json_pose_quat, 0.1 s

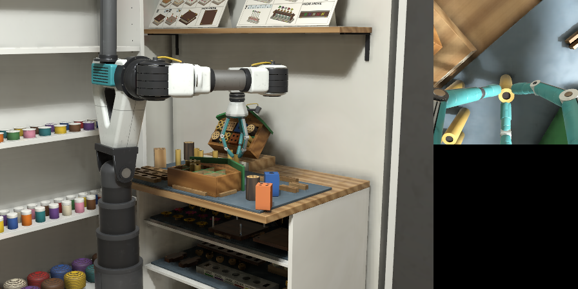R 535 32 926, 0 0 -100, -86 -50 0, 17, tips 0 -14 199, 13 8 199, -13 8 200. Base. Camera -899 -1743 1370, 59 79 -18, 80 -60 0
{"arm": {"position": [0.535, 0.032, 0.926], "rotation": [0.001, 0.867, -0.499, -0.001], "gripper": 0.017, "thumb": [0.000, -0.014, 0.199], "index": [0.013, 0.008, 0.199], "middle": [-0.013, 0.008, 0.200]}, "base": [0.000, 0.000, 0.000]}

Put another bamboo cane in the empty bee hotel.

{"arm": {"position": [0.534, 0.032, 0.937], "rotation": [0.001, 0.868, -0.497, -0.001], "gripper": 0.002, "thumb": [0.000, -0.003, 0.196], "index": [-0.001, 0.000, 0.194], "middle": [0.001, 0.000, 0.194]}}
